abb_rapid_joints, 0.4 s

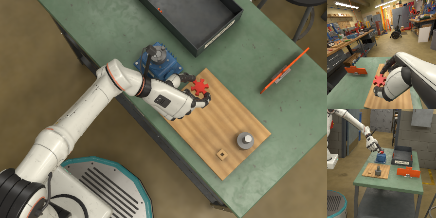R joints -10 7 118 128 -67 11, 656 -98 177, 70 -18 -69, -23 -97 2, 31, tips 22 31 176, 21 103 178, 9 64 89, -14 60 80, -31 60 72. Torso joints 411. Camera 330 -216 1311, 18 14 -97, 61 -79 0
MoveAbsJ [-10.5,7.0,118.3,127.9,-67.0,11.1], vmax, fine, tool0;
g_MoveTo 30.7;
Set_thumb [21.5,31.2,176.4];
Set_index [21.2,102.5,177.7];
Set_middle [9.2,63.8,88.8];
Set_ring [-14.5,60.3,79.8];
Set_little [-31.3,59.9,72.4];
Set_torso [411.0];

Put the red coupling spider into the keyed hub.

MoveAbsJ [-24.7,6.2,116.8,139.6,-79.8,16.7], vmax, fine, tool0;
g_MoveTo 15.4;
Set_thumb [22.8,50.3,172.6];
Set_index [23.5,83.6,174.0];
Set_middle [9.3,63.8,88.7];
Set_ring [-14.8,60.7,79.8];
Set_little [-30.7,59.8,72.3];
